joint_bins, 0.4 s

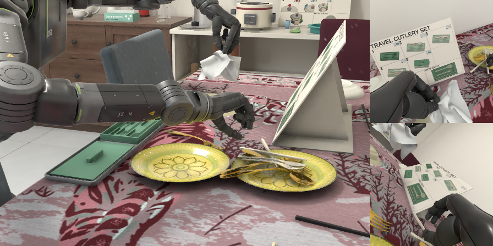R joints 45 61 -56 98 94 -10 -40, 574 -234 821, 53 26 -81, 56 61 57, 18, tips 15 30 124, 24 64 126, 6 63 125, -10 40 66, -21 39 60. L joints 88 43 -76 103 71 -60 57, 546 79 945, -8 -37 -93, -98 22 0, 0, tips 14 -40 125, 24 -49 125, 3 -47 126, -10 -43 56, -22 -42 51. Torso joints 227. Base. Camera 479 -1302 1197, -3 95 -32, 100 3 -1

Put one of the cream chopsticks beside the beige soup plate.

124 123 130 122 134 126 116 48 128 128 128 128 128 128 128 128 128 128 128 128 128 128 128 128 128 128 128 128 128 128 0 128 128 128 128 128 128 128 128 128 128 128 128 128 128 128 128 128 128 128
